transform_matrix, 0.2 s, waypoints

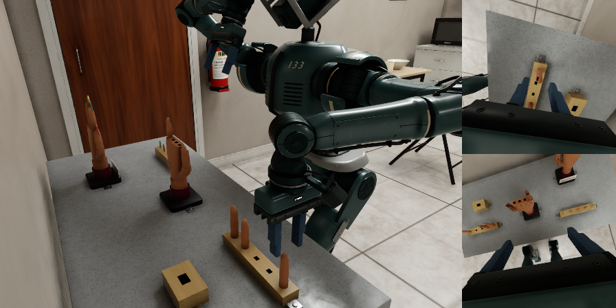R 294 -86 368, 43 0 -90, -2 -100 0, 110. L 425 409 126, -1 0 -100, 100 2 -1, 40. Base. Camera 740 773 510, -45 -80 -40, -87 50 -3
right matrix: 0.905 -0.015 0.426 0.294 -0.014 -1.000 -0.005 -0.086 0.426 -0.002 -0.905 0.368; gripper: 0.110
left matrix: -0.020 1.000 -0.007 0.425 1.000 0.020 0.005 0.409 0.005 -0.007 -1.000 0.126; gripper: 0.040
base: 0.000 0.000 0.000

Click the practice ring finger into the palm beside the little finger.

left matrix: -0.020 1.000 -0.006 0.425 1.000 0.020 0.005 0.409 0.005 -0.006 -1.000 0.124
